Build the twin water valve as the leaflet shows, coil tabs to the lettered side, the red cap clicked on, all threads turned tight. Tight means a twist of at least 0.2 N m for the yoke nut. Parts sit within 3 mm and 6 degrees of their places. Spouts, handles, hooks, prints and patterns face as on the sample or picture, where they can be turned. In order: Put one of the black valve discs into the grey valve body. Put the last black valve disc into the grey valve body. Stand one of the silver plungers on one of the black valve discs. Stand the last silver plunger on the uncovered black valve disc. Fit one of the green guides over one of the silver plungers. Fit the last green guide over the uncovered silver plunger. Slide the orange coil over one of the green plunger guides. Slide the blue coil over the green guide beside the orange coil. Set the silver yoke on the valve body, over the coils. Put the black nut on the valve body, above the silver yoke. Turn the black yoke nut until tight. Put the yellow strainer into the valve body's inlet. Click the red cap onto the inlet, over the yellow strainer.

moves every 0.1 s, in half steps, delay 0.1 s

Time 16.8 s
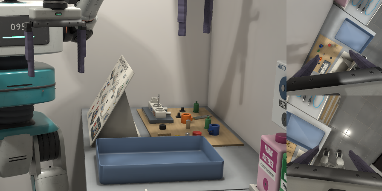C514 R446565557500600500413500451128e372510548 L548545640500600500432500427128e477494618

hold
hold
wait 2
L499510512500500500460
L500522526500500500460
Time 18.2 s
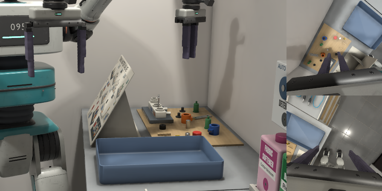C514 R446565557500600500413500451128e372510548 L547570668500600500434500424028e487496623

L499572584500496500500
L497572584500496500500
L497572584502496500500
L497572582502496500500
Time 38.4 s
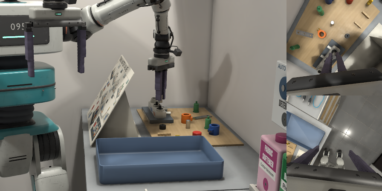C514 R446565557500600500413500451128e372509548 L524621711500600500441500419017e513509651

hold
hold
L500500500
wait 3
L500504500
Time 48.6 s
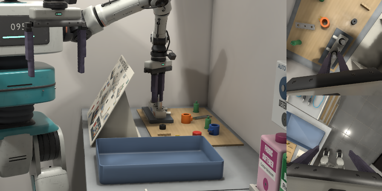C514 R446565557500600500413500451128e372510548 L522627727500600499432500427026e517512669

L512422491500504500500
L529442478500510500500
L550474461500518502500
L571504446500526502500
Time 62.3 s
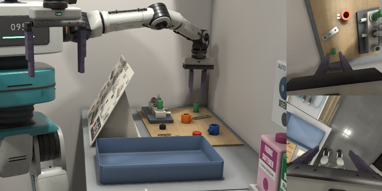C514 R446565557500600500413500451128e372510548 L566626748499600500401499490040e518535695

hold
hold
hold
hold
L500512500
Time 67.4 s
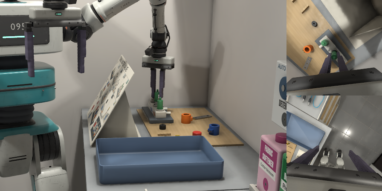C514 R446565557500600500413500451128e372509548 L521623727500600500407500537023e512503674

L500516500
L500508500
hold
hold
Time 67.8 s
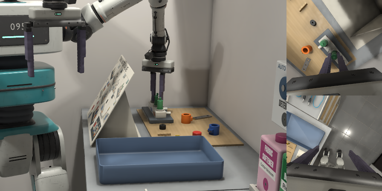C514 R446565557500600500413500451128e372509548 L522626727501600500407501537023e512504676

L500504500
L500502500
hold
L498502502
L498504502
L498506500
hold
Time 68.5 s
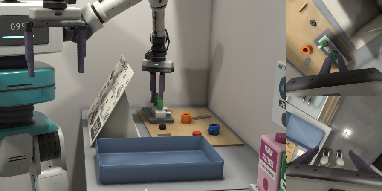C514 R446565557500600500413500451128e372509548 L522626727501600500407501537023e512504676

hold
L500504500
L498500500
hold
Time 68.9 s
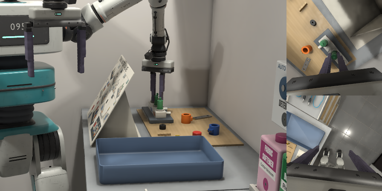C514 R446565557500600500413500451128e372509548 L522626727501600500407501537023e512504676

hold
hold
L498500502
L500504502
L502506500
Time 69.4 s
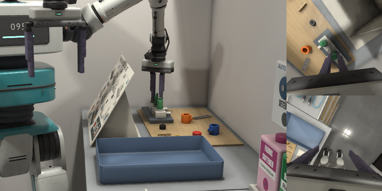C514 R446565557500600500413500451128e372509548 L521627727500600500407500537023e512504676

hold
hold
L500502500500500500510
L500502500500500500509
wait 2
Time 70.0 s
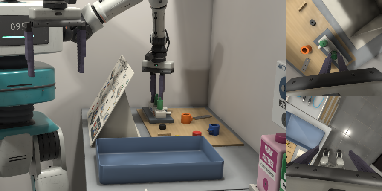C514 R446565557500600500413500451128e372509548 L521627727500600500407500537023e513505677

hold
hold
L500496500
L500484500
L500466500500500500525
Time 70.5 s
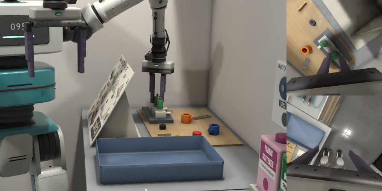C514 R446565557500600500413500451128e372509548 L521627727500600500407500537032e513505677

L504438496
L510418491500496500500
L525430482500484500500
L542458471500472502500
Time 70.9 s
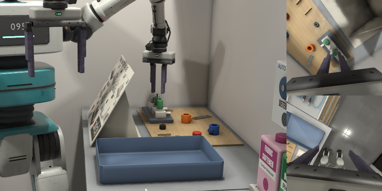C514 R446565557500600500413500451128e372509548 L523615726501600500407501536032e510500669

L563500456498462502500
L575534449500454500500
L577556447500452500500
L575562449500454498500
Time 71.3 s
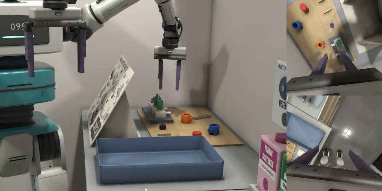C514 R446565557500600500413500451128e372509548 L535613718500600500400500509057e512504659

L567566454500462498500
L554568463500470498500
L533556478500484498500
L513538491
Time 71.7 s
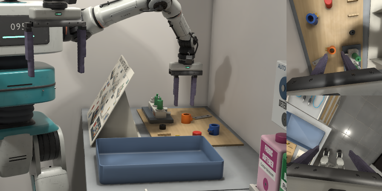C514 R446565557500600500413500451128e372509548 L550627708499600501402499480057e517516656

L504518498498500498500
hold
L500500500500500500500
hold
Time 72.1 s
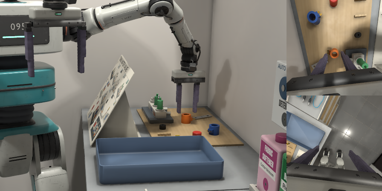C514 R446565557500600500413500451128e372509548 L551633707500600500402500478057e519519657

hold
hold
L498508500
L498516500
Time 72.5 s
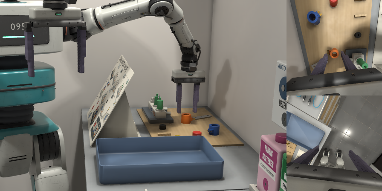C514 R446565557500600500413500451128e372509548 L551633707500600500402500478057e519519657

L498520500
L500520500
L500512500
hold
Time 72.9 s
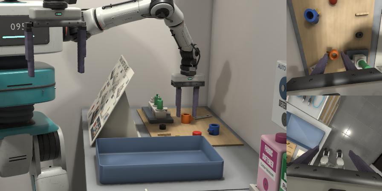C514 R446565557500600500413500451128e372509548 L551636707500600500402500478057e519521658

hold
L500500500500500500460
L500500500500500500460
L500500500500500500460
L500500500500500500460
L500500500500500500490
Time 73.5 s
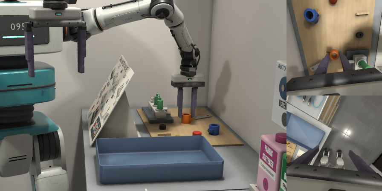C514 R446565557500600500413500451128e372509548 L551637707500600500402500478038e519522658

L500500500500500500490
L500500500500500500490
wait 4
L500486500
L500468500
L498446500
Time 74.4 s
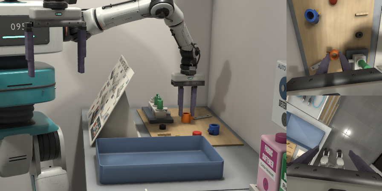C514 R446565557500600500413500451128e372509548 L551635707500600500402500478038e519521658

L498434500500502500500e483462487
L498444500500508500500
L494462500500516500500
L494470500500528500500
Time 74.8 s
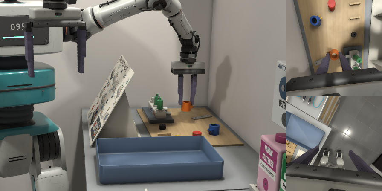C514 R446565557500600500413500451128e372510548 L550623707500600500402500483038e516514655

L492470502500540502500
L490472501500552502500
L488472503500562500500
L486474503500570500500
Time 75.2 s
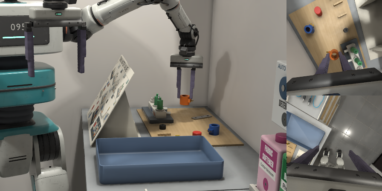C514 R446565557500600500413500451128e372510548 L549617707500600500401500517038e514509655

L484474503500574500500
L482476503500578500500
L480478503500578502500
L478480503500578502500
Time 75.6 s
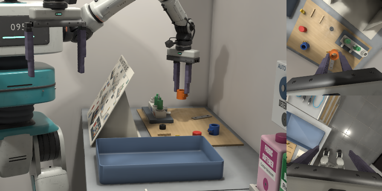C514 R446565557500600500413500451128e372510548 L545611708500600500426500568038e509500658

L476484503500578500500e474460532
L474486504498578500500
L472488504498578502500
L472490504500578502500
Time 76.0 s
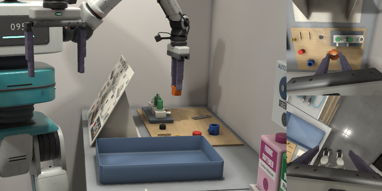C514 R446565557500600500413500451128e372510548 L539608709500600500477500597038e504492664

L472490506500578500500e477478513
L470490506500578500500e486486497
L472492504500576500500e490490493
L474494504500576502500e492492492
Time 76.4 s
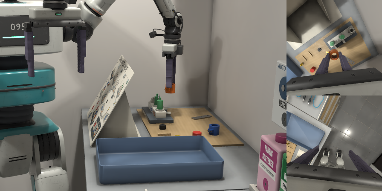C514 R446565557500600500413500451128e372510548 L533606710500600500536500593038e499487667

L476496503500574502500e495498490
L478498503500566500500e496496494
L480502503500558500500e498498496
L482506501500546502500e502502496
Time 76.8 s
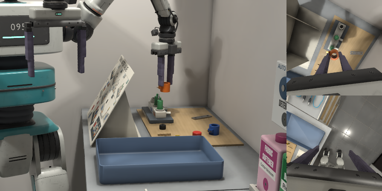C514 R446565557500600500413500451128e372510548 L528605710500600500578500563038e497485666

L486508503500532502500e504504498
L486516503500520500500e504504508
L488526503500510500500e507506516
L492532500e511510519
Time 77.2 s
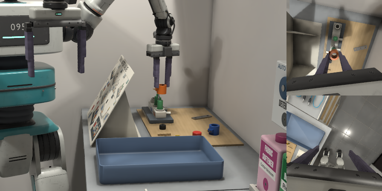C514 R446565557500600500413500451128e372510548 L525608711500600500590500544038e498486666

L496530500e513512517
L500518500e507506510
Le502502504
hold
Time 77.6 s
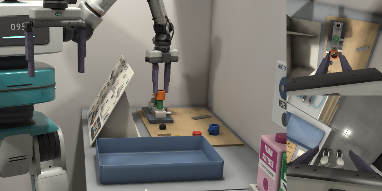C514 R446565557500600500413500451128e372510548 L524613711499600500590500544038e500488670

hold
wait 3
L498504498500502498500e502504498
L498510498e506508498
L500518500e514514499
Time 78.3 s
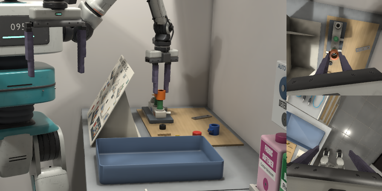C514 R446565557500600500413500451128e372510548 L524613711500600500590500544038e500488669

L500528500e516518507
L500534500e515518517
L500532500e513516519
L500524500e511512515
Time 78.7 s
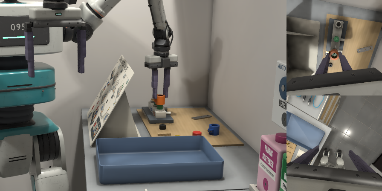C514 R446565557500600500413500451128e372510548 L524619711500600500590500543038e503491671

L500518498e507508512
Le502504508
L500502500
hold
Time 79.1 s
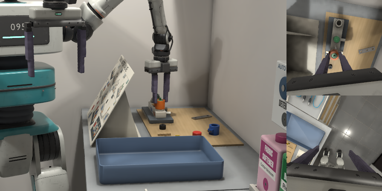C514 R446565557500600500413500451128e372510548 L524623711500600500590500543038e505493674

hold
L500502500500500500510
hold
hold
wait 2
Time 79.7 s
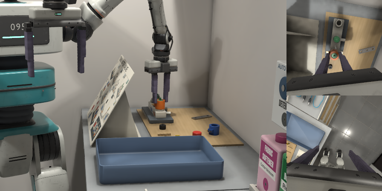C514 R446565557500600500413500451128e372510548 L524623711500600500590500543039e505493674

hold
L500492500
L500478500
L506464496500498500508
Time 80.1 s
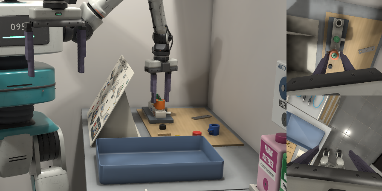C514 R446565557500600500413500451128e372510548 L524622711500600500590500543048e504493674

L513454489
L519458485500492500500
L523470483500482500500
L529486478500470500500
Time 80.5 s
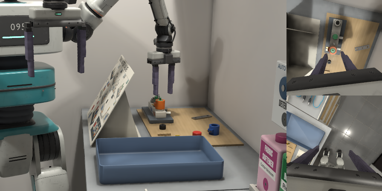C514 R446565557500600500413500451128e372510548 L527613708501600500588499548056e502490666

L536498472500458500500
L540504470500446500500
L540510470500434500500
L538516470500426498500
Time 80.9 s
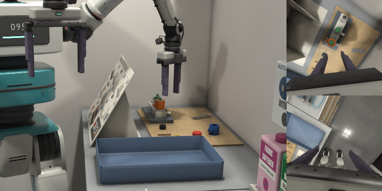C514 R446565557500600500413500451128e372510548 L535613702500600501566500575056e504494657

L538516470500424498500
L540516470498422498500
L540516470500420498500
L540516470500420500500
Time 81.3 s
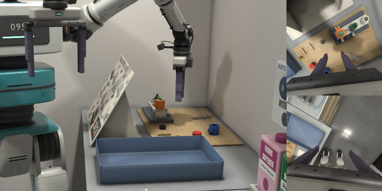C514 R446565557500600500413500451128e372510548 L544617696500600500513500599056e508503647

L540516468500422500500
L538516470500422498500
L538516470500420498500
L540516470500420498500
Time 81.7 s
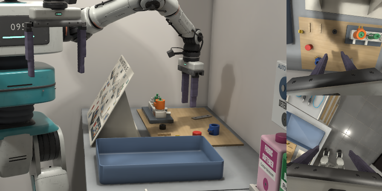C514 R446565557500600500413500451128e372510548 L552620689500600501455499589056e511513639

L540516470500422498500
L540516468500422498500
L538516470500420500500
L538516470500422500500
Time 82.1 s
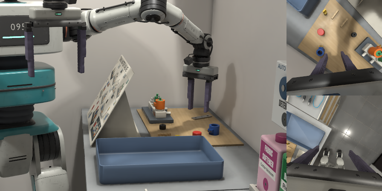C514 R446565557500600500413500451128e372510548 L561624682500600501412499548056e512523635

L540516470500426498500
L538514470500436498500
L536514472500446498500
L531516476498458498500
